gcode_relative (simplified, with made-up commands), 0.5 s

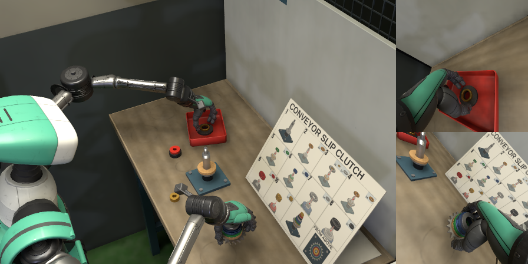R 544 -248 72, 0 0 -100, 94 34 0, 69, tips 14 5 124, 21 90 125, 3 90 126, -13 83 121, -28 86 109. L 691 254 35, 0 0 -100, -94 -34 0, 47, tips 15 -15 125, 24 -78 126, 6 -77 126, -10 -40 66, -22 -39 60. Base. Camera 179 -1015 1117, 28 72 -63, 91 -40 -6

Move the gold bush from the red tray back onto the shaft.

T1 G91 G1 X0.0 Y0.0 Z0.0 A0.0 B0.0 C0.0 S54.7
T2 G91 G1 X11.9 Y4.1 Z-6.7 A0.0 B0.0 C0.0 S31.5
T2 M100 (thumb) 0.1 -7.5 -1.0
T2 M100 (index) -1.0 5.1 -1.0
T2 M100 (middle) 0.0 4.0 -1.1
T2 M100 (ring) 0.1 0.2 -1.3
T2 M100 (little) -0.4 0.1 -1.4
